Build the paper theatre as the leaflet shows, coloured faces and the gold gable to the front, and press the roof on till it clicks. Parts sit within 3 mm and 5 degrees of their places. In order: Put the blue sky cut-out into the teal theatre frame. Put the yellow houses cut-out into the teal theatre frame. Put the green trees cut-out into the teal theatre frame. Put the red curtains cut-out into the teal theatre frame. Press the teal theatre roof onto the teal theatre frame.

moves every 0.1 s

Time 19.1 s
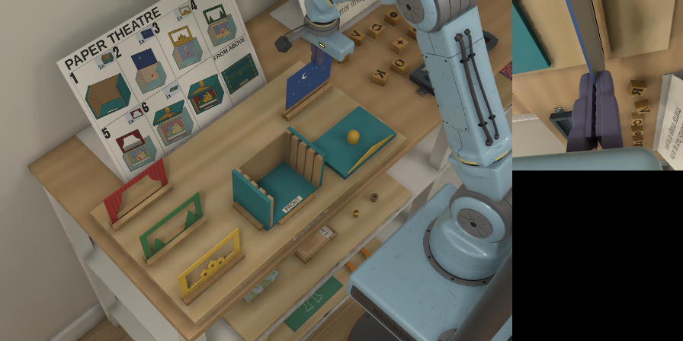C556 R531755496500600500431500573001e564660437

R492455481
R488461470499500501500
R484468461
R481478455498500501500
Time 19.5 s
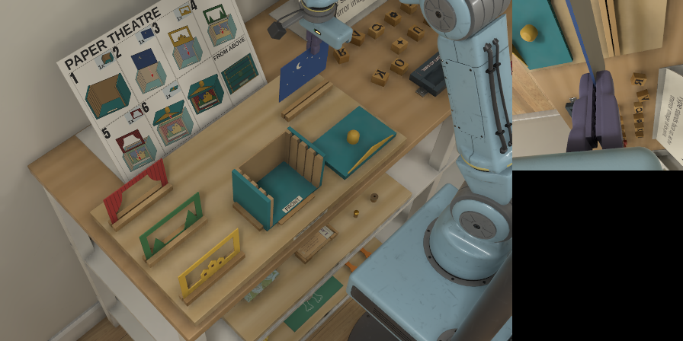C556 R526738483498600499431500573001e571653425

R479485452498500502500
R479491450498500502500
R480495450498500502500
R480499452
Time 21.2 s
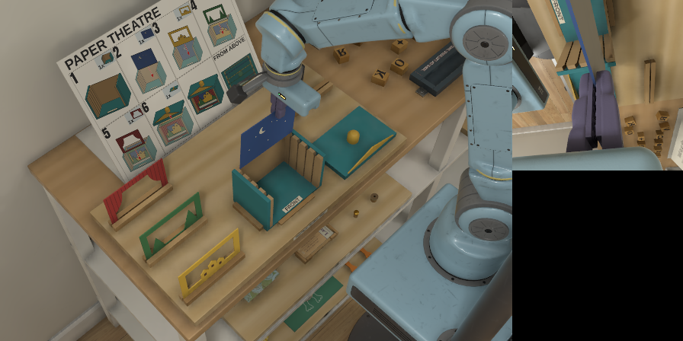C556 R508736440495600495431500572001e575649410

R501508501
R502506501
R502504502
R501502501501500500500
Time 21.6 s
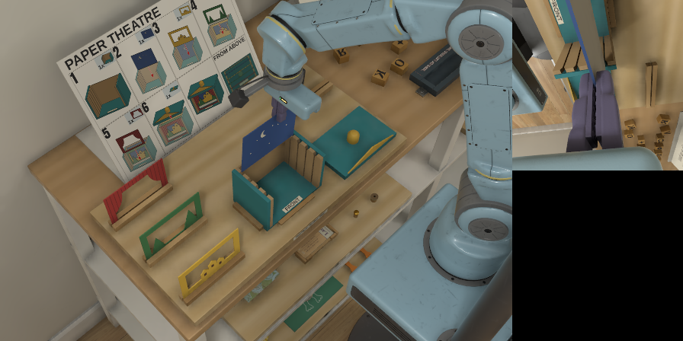C556 R508738441495600494431500572001e575649410

R500502500501500499500
R499504499502500498500
R498507499502500498500
R498513498503500498500
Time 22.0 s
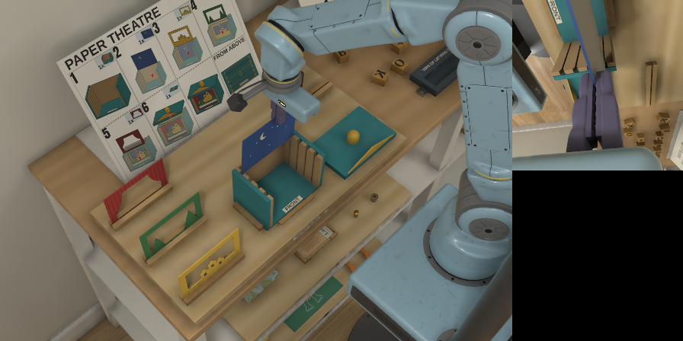C556 R508740441496600496431500572001e573650410

R498519498503500497500
R498526498
R498531499
R499533499
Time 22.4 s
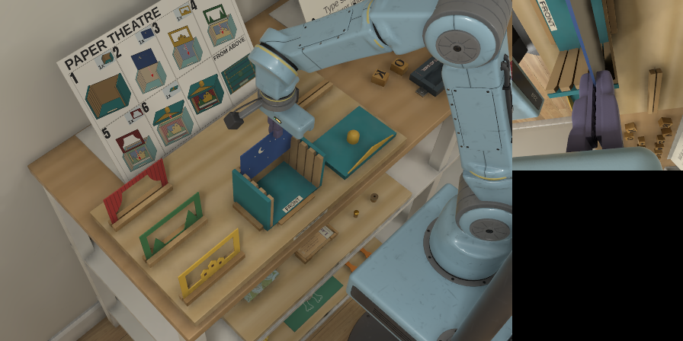C556 R507751440500600499431500572001e566652411

R500532499500500500500
R501525500
R500518500
R500511500
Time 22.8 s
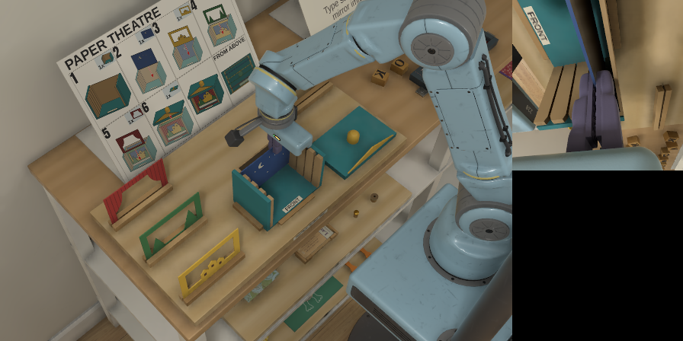C556 R507762440500600499431500572001e560655414

R500506500
hold
hold
hold
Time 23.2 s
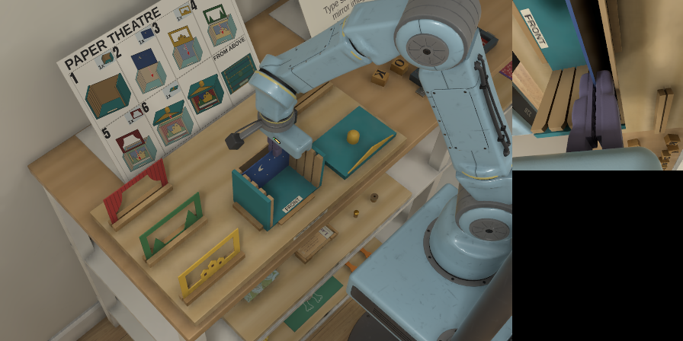C556 R507764440500600499431500572001e559656414

R500500500500500500510
hold
hold
hold
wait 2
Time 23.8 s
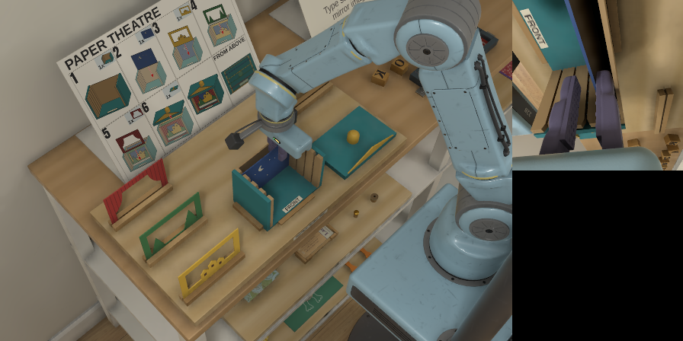C556 R507764440500600499431500573016e559656414

R500492500500500500511
R499485499500500500528
R497481494
R492482487
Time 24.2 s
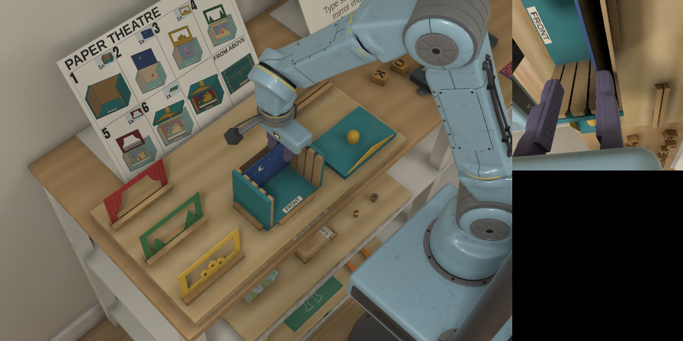C556 R507758439499600499431500572039e562654412

R485487474
R477494463
R474498456
R474500456
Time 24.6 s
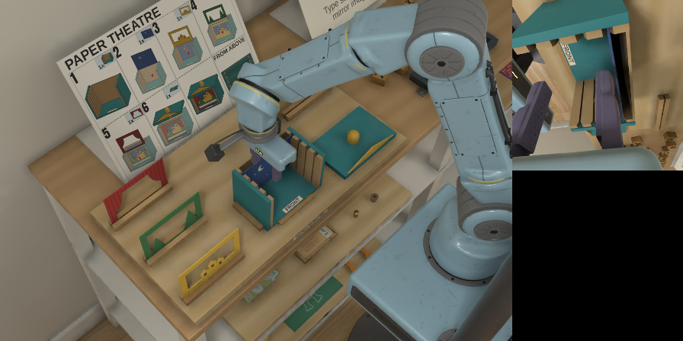C556 R499755427500600499431500572044e560655407

R474500456
R474501455
R475501456500500500500
R475500458
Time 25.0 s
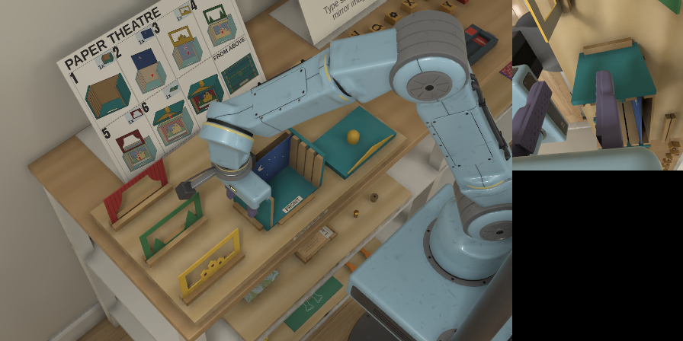C556 R486755405500600500431500573044e553658399

R477500461
R482501468
R488500479
R492500487
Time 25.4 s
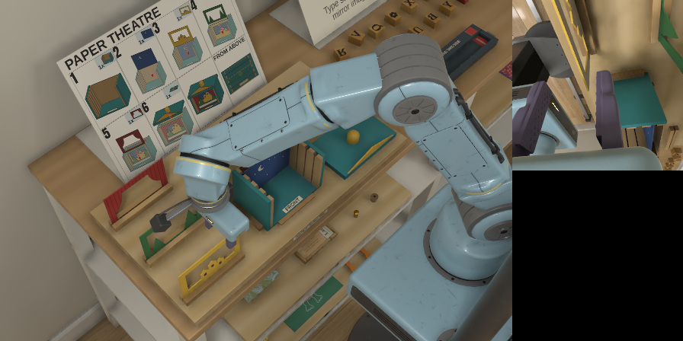C556 R478755391500600500431500573044e547662393

R496500495
hold
hold
hold
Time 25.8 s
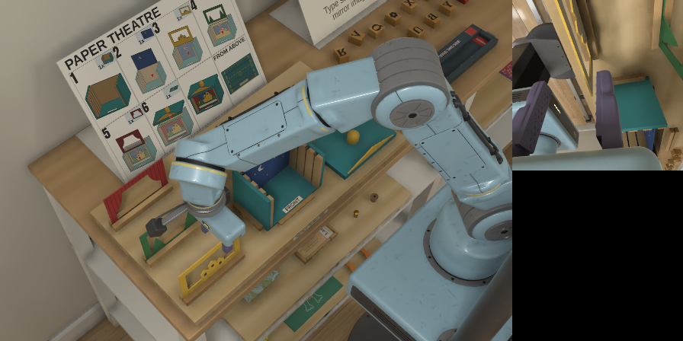C556 R477755390500600499431500573044e546662393

R503507498500500500493
R506515496500500500483
R508520494
R508521493500500500494
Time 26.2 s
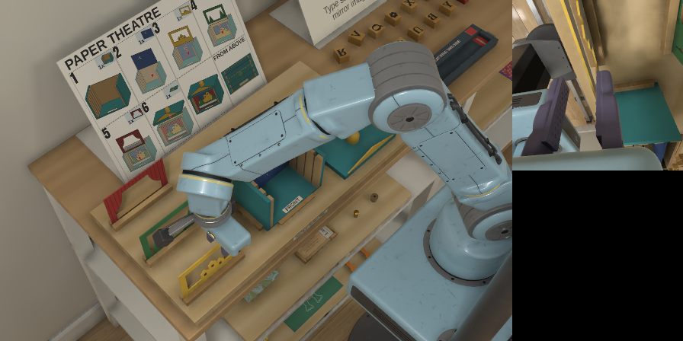C556 R479762388500600500431500573026e545663392

R505515495
R503510497500500500474
R502505499
R501501499
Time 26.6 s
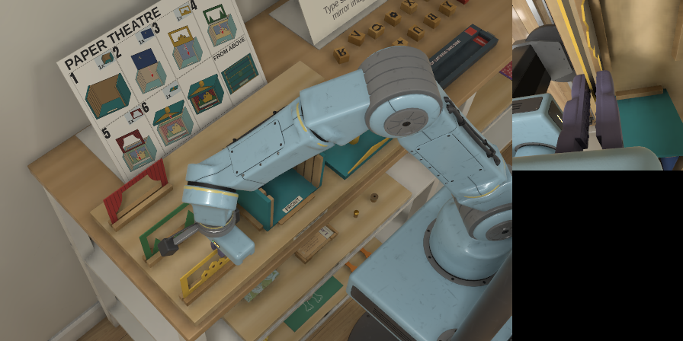C556 R481765387500600500431500573002e544664391

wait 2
R500500500
hold
R500499500
R500494500
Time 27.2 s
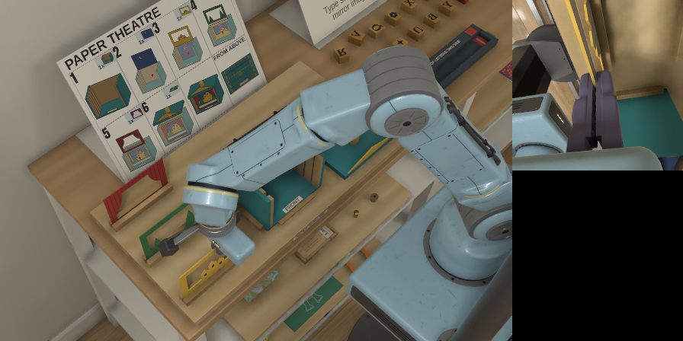C556 R481765387500600500431500573001e544664391

R500487500
R500476501
R501465502
R505456508
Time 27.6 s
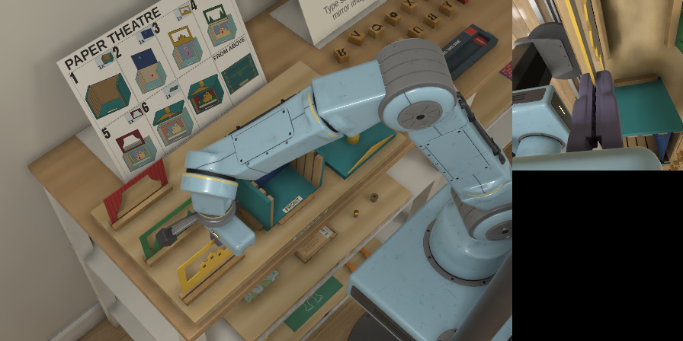C556 R481755387500600500431500572001e549660392

R510454516
R516458527499501501500
R521466535
R525477541499500501500
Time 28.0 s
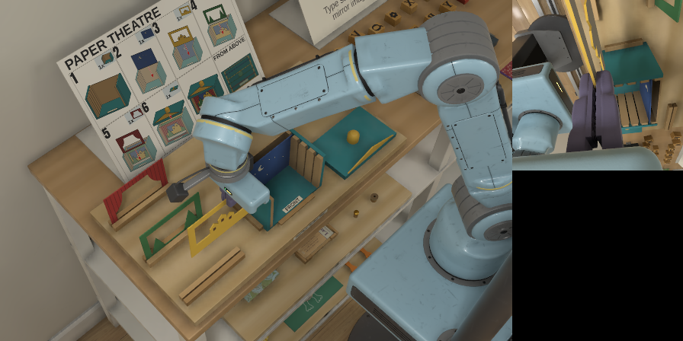C556 R486739396498600499432500573001e562653397

R527487544499499501500
R527494545498500501500
R528498546498500502500
R528500547
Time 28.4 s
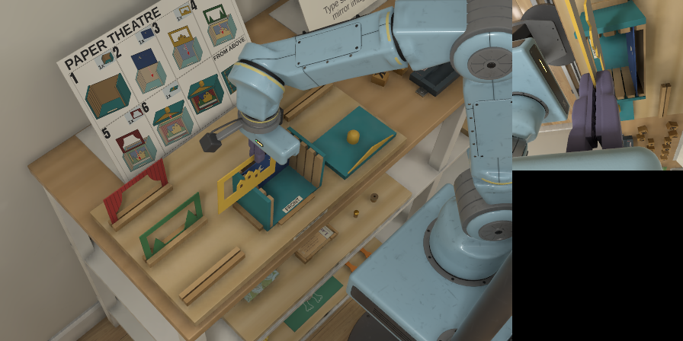C556 R500734417496600496431500573001e574649403

R527500544499500501500
R522501537
R518500529
R512500520
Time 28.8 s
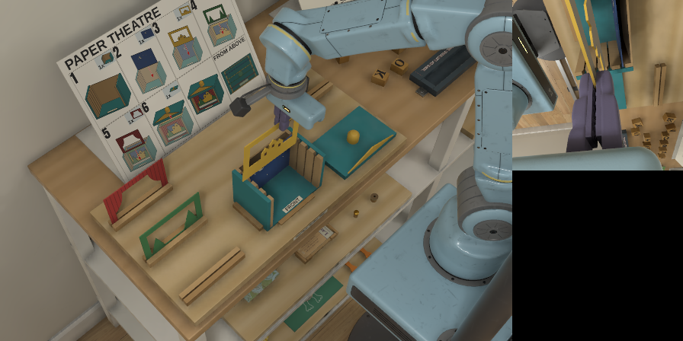C556 R510734434494600495431500572001e580648406

R507500512
R503500506
hold
R500500500
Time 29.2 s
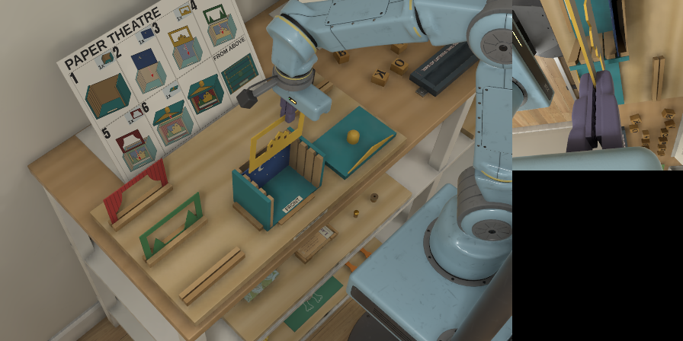C556 R512734437495600495431500573001e580648407

hold
R500501500
R499505500
R499509499
R499509499
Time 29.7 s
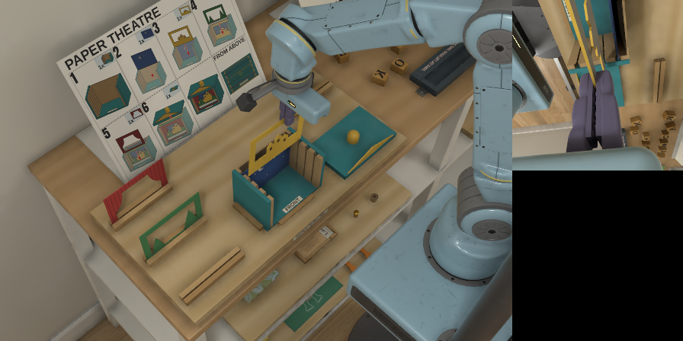C556 R512736437495600495431500573001e579648407

R500508500
R501506502
R502504502
hold
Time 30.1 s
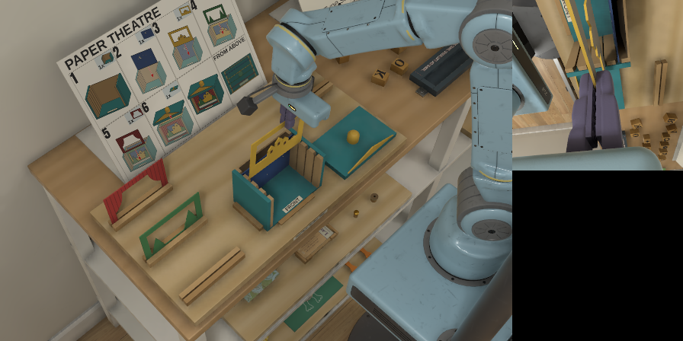C556 R512739437495600495431500573001e578648407

R500502500501500499500
R499504500502500498500
R498507499502500498500
R498513498503500498500
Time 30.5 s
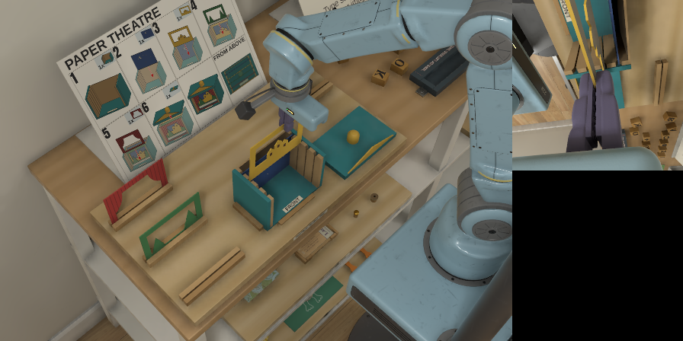C556 R512740437497600497431500573001e576649407

R498519498503500497500
R498527498
R499531499
R500532500
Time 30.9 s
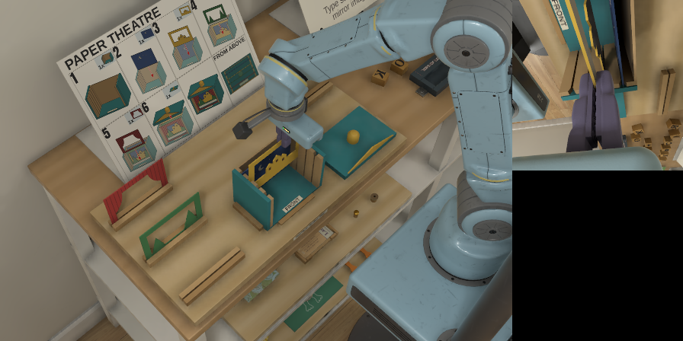C556 R511753436499600499431500573001e569651408

R500531500
R500525500
R500518500
R500511500
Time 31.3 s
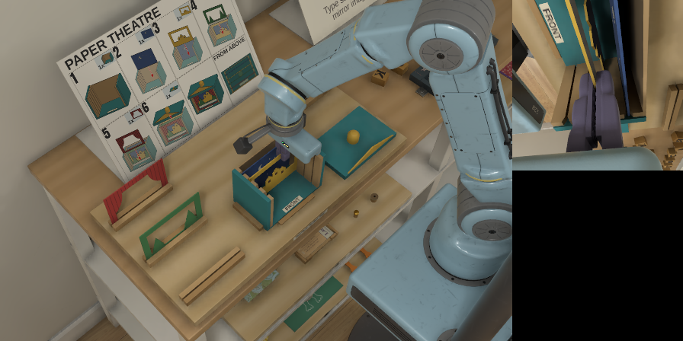C556 R511763436499600499431500573001e562654410

R500506500
hold
R500501500
hold
hold
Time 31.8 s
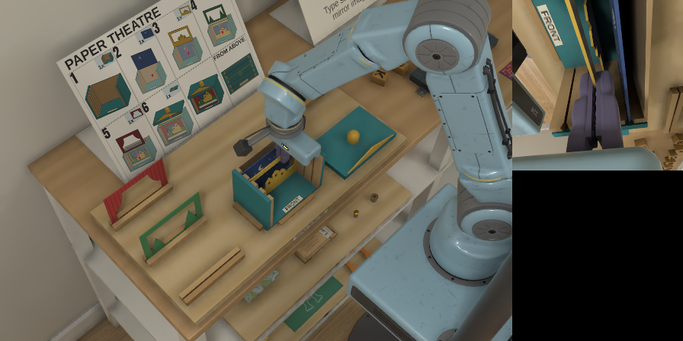C556 R511764436499600500431500573001e561654410

R500500500500500500510
hold
hold
hold
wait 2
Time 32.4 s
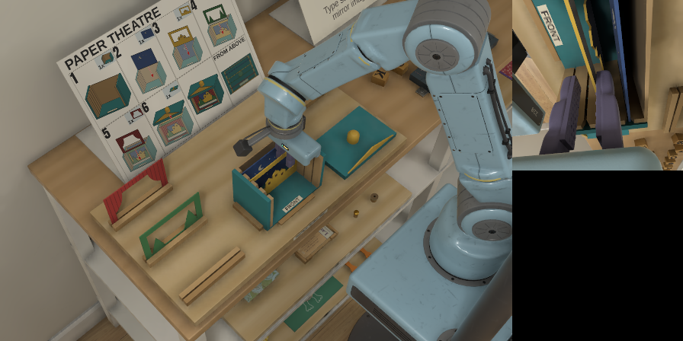C556 R511764436499600500431500573016e561654410

R500492500500500500511
R499485499500500500528
R494480497
R486481493
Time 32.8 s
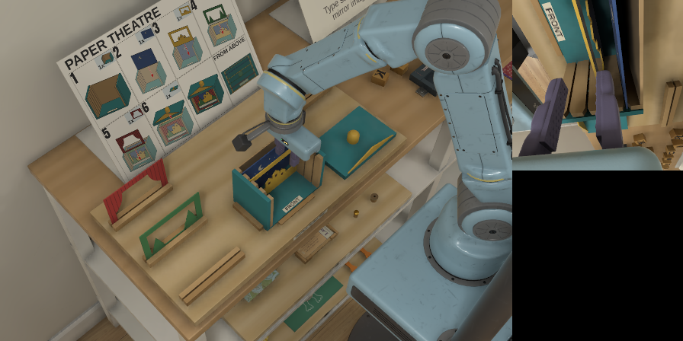C556 R510759436499600500431500573035e564653409

R472487486
R461494480
R455499478
R454500477
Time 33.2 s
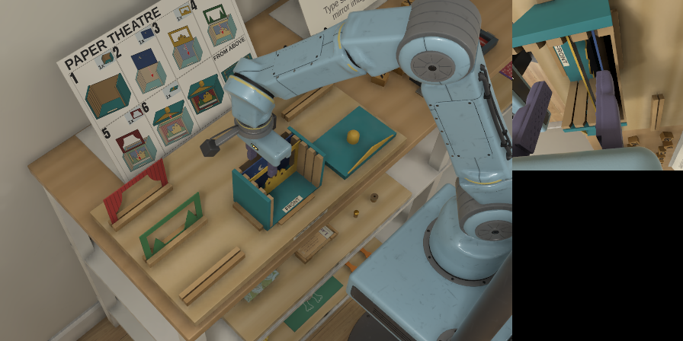C556 R494755428500600500431500573044e556656406

R454501477500500500500
R454501477
R455501478
R456500479
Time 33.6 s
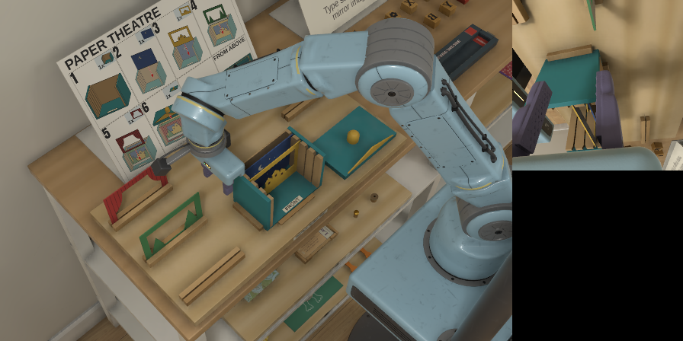C556 R474755418500600500431500573044e543664403

R460500481
R467501483
R477501488
R486500493
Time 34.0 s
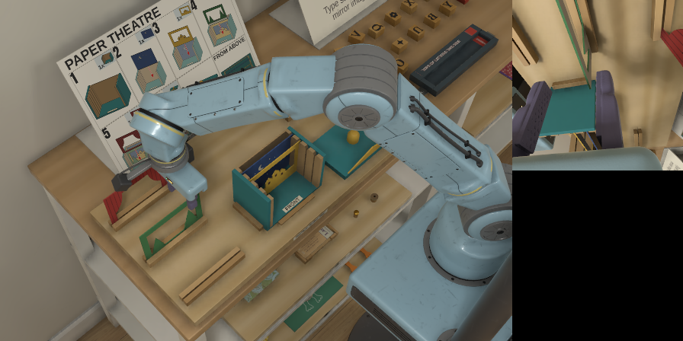C556 R459755412500600500431500573044e533672400

hold
R499500499500500500500
R500500500
hold
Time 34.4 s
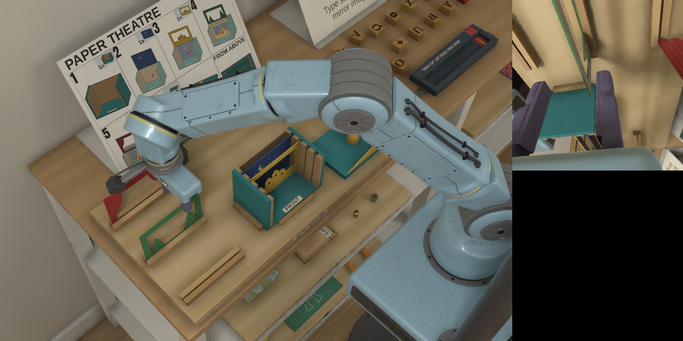C556 R458755411500600500431500573044e532673399

R501501500500500500493
R503507497
R505514493500500500485
R507519491
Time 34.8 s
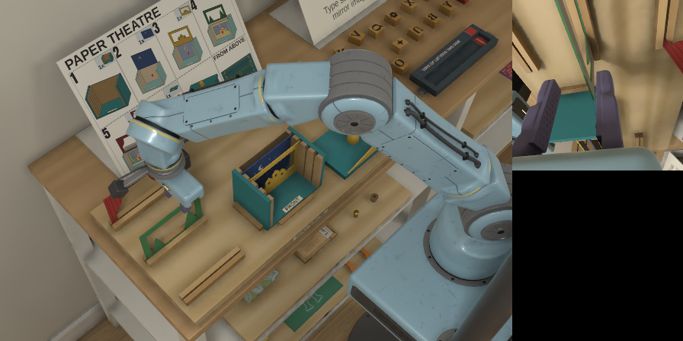C556 R459758409500600500431500573030e532673399

R507521492500500500495
R505516494
R503510496500500500474
R502504498
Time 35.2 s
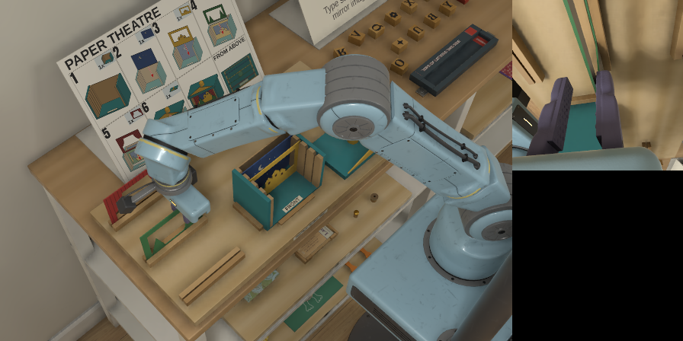C556 R461765407500600500431500573019e531674397

R501501499
hold
hold
hold
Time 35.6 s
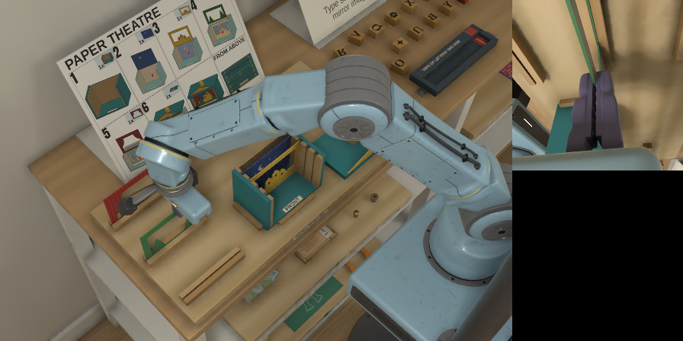C556 R461765406500600500431500573001e531674397

R500495500
R500487500
R501474501
R503463502e515487504
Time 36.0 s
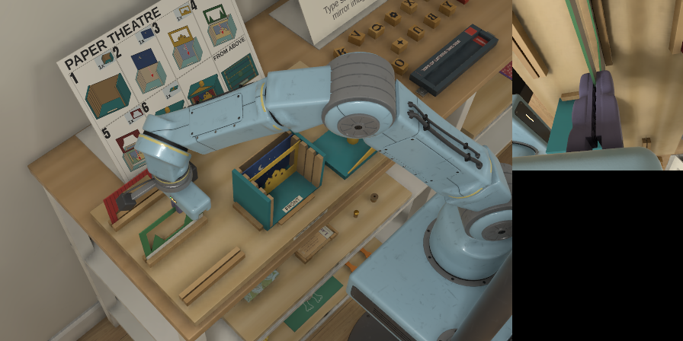C556 R462761406500600500431500573001e533672397

R509455505e521482506
R517454509500500501500
R528458514
R537468518499500501500
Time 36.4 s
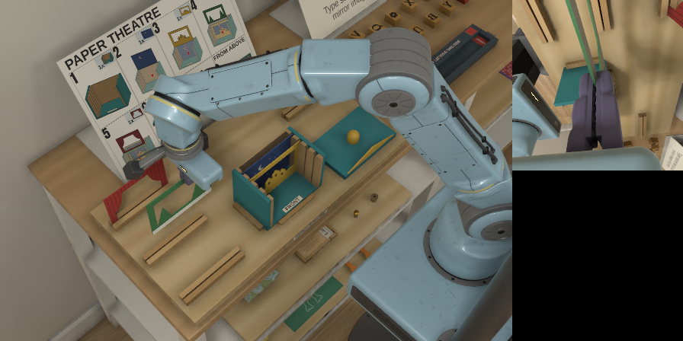C556 R469740410499600500431499573001e545662399

R542478522498500501500
R547486524498500501500
R549493525499500501500
R549498525499500501500
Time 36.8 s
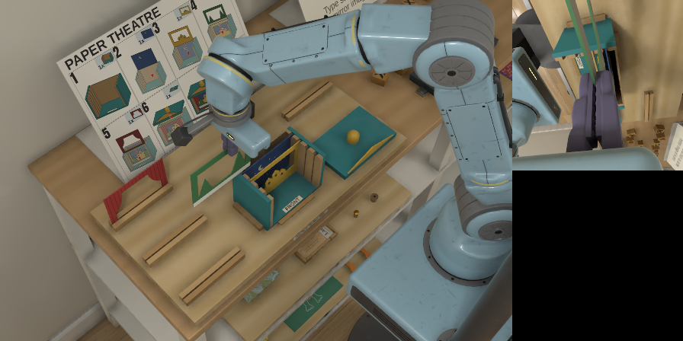C556 R489734420496600497431499572001e564652403

R547500525498500501500
R546501524
R540500519
R531500515
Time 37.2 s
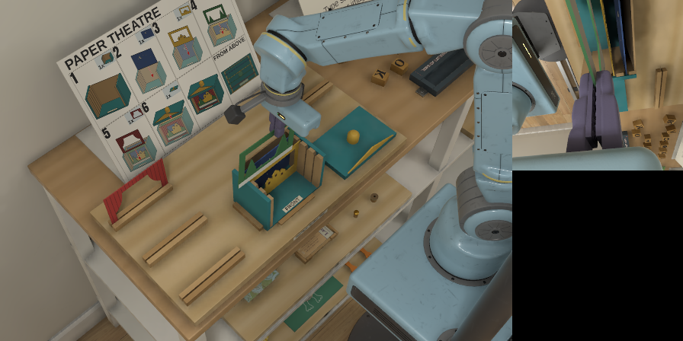C556 R509734429495600495431500572001e580648405

R521501511
R513501507
R505500504
hold
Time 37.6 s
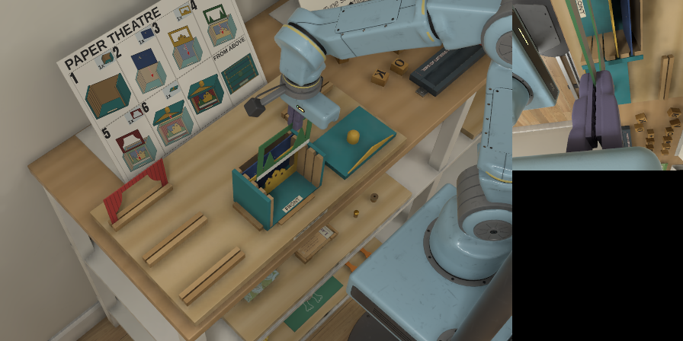C556 R515734433495600495431500572001e584647405

R500500500
hold
hold
R499504500
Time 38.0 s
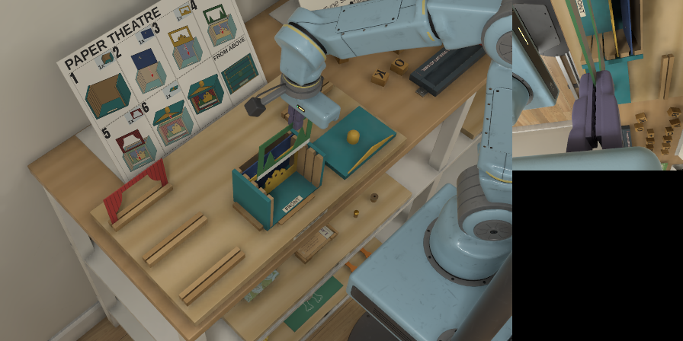C556 R516734433495600495431500572001e584647405

R499509500
R500510500500500501500
R501508500
R502506501
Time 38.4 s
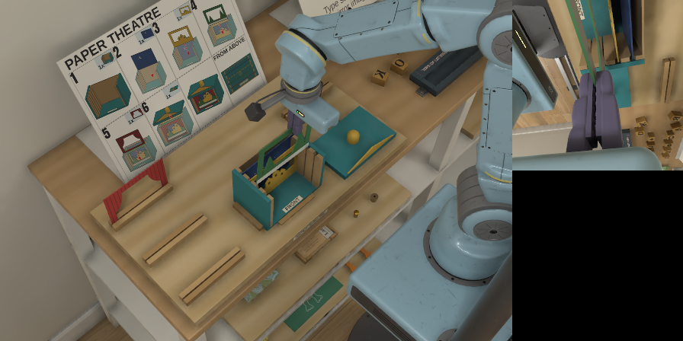C556 R515737433494600496431499572001e583647406

R501504502
R501502501500500499500
R500502500
R499504499502500498500
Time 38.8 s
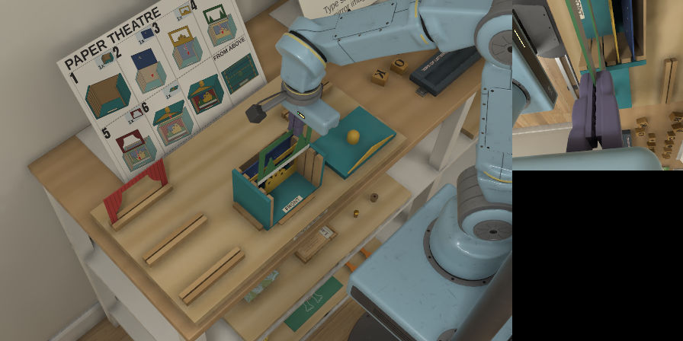C556 R516739433495600495431500572001e582647406

R498507499503500497500
R498513498
R498519498502500498500
R498526498502500498500
